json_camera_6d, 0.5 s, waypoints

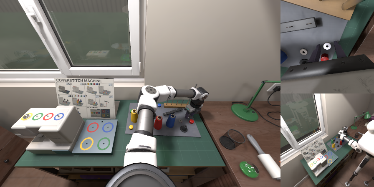R 371 169 769, 0 75 66, 91 -28 31, 44. Base. Head 0 42. Camera 659, 0 -74 -67
{"arm": {"position": [0.371, 0.169, 0.769], "rotation": [-0.414, -0.602, 0.682, 0.910, -0.276, 0.308], "gripper": 0.044}, "base": [0.000, 0.000, 0.000], "head": [0.001, 0.732]}

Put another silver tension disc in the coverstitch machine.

{"arm": {"position": [0.371, 0.170, 0.770], "rotation": [-0.414, -0.601, 0.683, 0.910, -0.275, 0.309], "gripper": 0.034}, "base": [0.000, 0.000, 0.000], "head": [0.001, 0.732]}
